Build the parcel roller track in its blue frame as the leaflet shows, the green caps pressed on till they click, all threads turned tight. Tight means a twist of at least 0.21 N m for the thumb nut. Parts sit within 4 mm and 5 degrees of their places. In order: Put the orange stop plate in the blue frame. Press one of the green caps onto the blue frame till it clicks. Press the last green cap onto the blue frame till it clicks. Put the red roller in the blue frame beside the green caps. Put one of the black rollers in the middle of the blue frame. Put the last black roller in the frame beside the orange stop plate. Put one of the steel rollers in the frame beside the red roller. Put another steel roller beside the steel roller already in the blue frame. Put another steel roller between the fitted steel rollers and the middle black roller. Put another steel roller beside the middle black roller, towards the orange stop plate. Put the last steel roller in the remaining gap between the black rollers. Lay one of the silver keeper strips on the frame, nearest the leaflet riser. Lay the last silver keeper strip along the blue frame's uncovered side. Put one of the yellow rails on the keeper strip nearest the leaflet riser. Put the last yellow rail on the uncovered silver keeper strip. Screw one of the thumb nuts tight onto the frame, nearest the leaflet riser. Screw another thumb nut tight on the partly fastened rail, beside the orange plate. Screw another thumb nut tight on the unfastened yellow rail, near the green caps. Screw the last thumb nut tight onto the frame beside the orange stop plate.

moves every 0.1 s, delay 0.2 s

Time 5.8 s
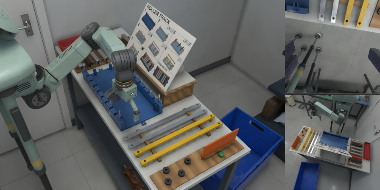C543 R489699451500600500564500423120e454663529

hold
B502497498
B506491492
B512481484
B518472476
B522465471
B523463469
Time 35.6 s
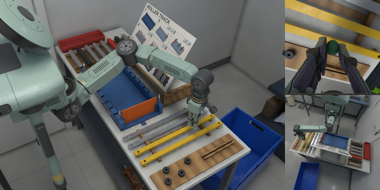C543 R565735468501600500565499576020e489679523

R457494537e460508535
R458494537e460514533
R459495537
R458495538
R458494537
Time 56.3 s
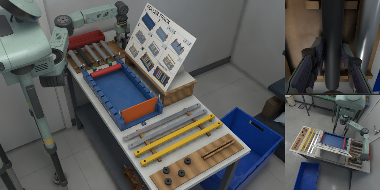C543 R476755656500600500586500551031e400696607

R500486500
R500470499
R498454494500502500500
R497449487500504500500
R494451476500508500500
R492458465500511500500
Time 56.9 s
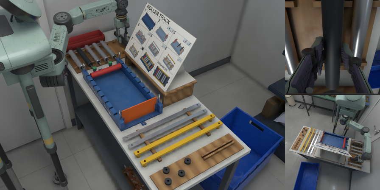C543 R475742654500600500587500550031e400691606

R489468456500514500500
R487476449499517501500
R486485445499518501500
R486491443499518501500
R486497442499519500500
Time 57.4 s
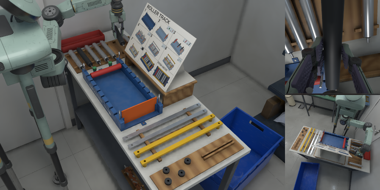C543 R470724634500600501596500528031e389680602

R487499442498519500500e478498493
R490500443498519500500e483498494
R492500442499520501500
R495501444499520501500
R499502445499520501500
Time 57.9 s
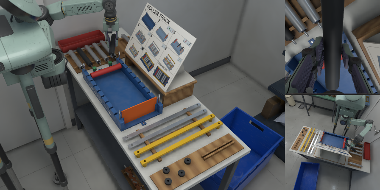C543 R464723604500600501600500495031e376678598

R502502446498520500500
R505501448499521500500
R508501451499521500500
R512502452499520500500
R515502454499520500500e532495505
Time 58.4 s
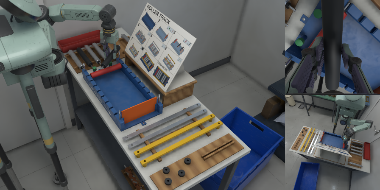C543 R464723577500600501592501460031e377678599

R517502456499520500500e536494504
R518503457499520500500e540496503
R519507458499520500500e543498502
R519513459499520500500e544500501
R517520462499518500500
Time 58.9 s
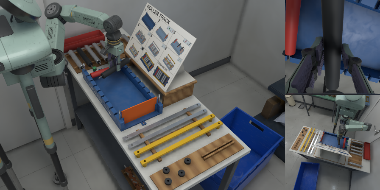C543 R473725554500600501572501430031e395676601

R513527470500514499500
R509531481500509499500
R504527490499505499500
R501520496
R500510499
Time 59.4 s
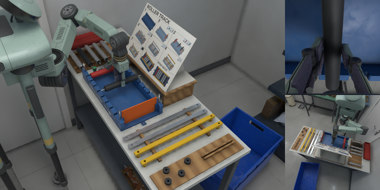C543 R480738538500600501552501414031e415678601

hold
R500500500
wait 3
R500500500
R500503501
R500505501
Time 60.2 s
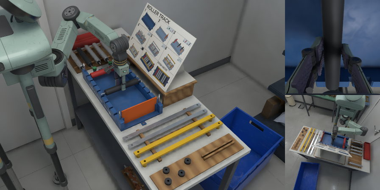C543 R480742538500600500551500414031e416681602

R500505500
R500505500501500500500
R500505500
R500506500
R500505500
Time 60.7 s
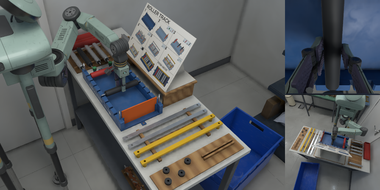C543 R480745538500600501551501414031e416681602

R500505500
R500505500
R500505500
R500503500
hold
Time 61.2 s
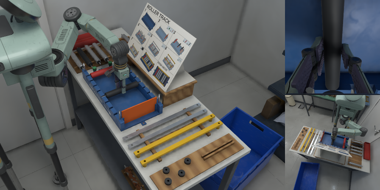C543 R480747538500600501551500414031e417683602

hold
R500500500500500500510
R500500500500500500505
hold
hold
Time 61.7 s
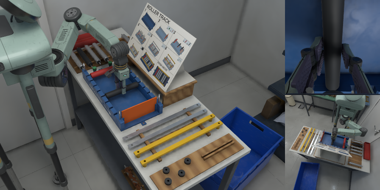C543 R480748538500600501551500414035e417683603

hold
hold
R500486501
R498474503500499500504
R490472513500493500500
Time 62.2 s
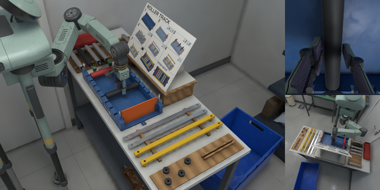C543 R480748538500600501551501414036e417683603

R481481524500487500500
R476489532499483500500
R474495534499481501500e449500500
R474499536500481501500
R473500536501480501500
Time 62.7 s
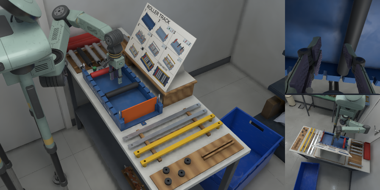C543 R472737548501600500566499425040e403680603

R474500535501481500500
R474500535500481500500
R474500535500481500500
R474500536500481501500
R474500535501481501500
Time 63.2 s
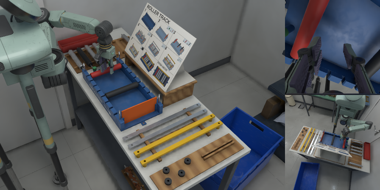C543 R458737567500600500588499453040e377683600

R474500535501481501500e465501483
R473500536501481500500e466501481
R474500536500481500500e469503482
R474500535500481500500e472502482
R474500534500481501500e477501484
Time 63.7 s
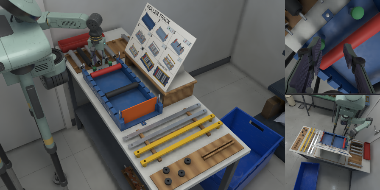C543 R446737583500600500598500482040e357685592

R473499536501481501500
R474500536501481500500
R474500536501481500500
R474500535500481500500
R475502533500481501500
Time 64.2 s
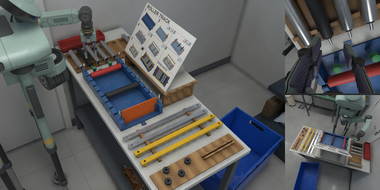C543 R431737603500600500598500519040e345687583

R476506532501482501500
R480513528501485500500
R485518521501489500500
R491520512500493500500
R496517506
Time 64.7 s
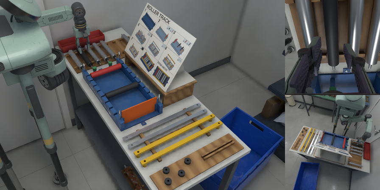C543 R419741619500600500588500548040e339689579

R499510501
hold
hold
hold
R501508500
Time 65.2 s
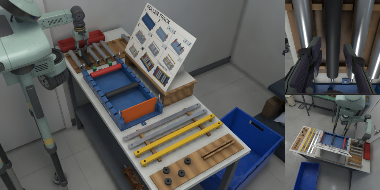C543 R417746622500600500586500552040e338692579

R501516500
R501519500
R501516500501500500500
R500511500
R500507500
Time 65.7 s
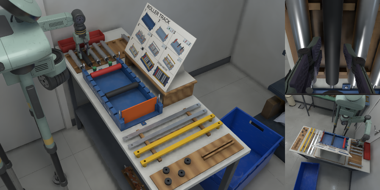C543 R418752622500600500586500552040e338694579

R500503500
hold
hold
R500500500500500500480
hold
hold
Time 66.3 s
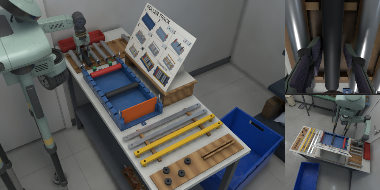C543 R418755622500600501586500552040e338696579

hold
hold
hold
hold
hold
